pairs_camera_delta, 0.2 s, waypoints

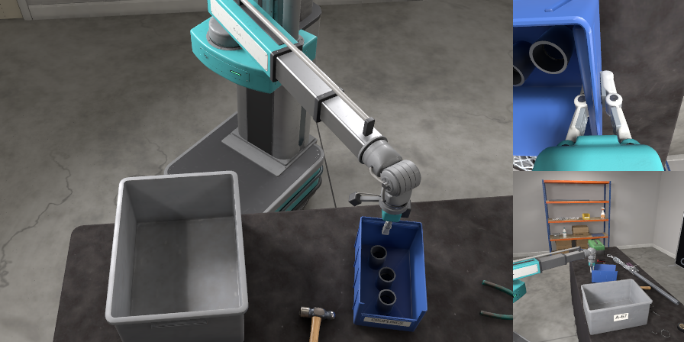R 326 145 1391, 0 66 75, 13 -74 65, 3. Camera 1237, 0 -66 -75

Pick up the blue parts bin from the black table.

position x=+0 y=-17 z=-20 rotation rx=+0.4 ry=+0.0 rz=-0.1 grip=-2
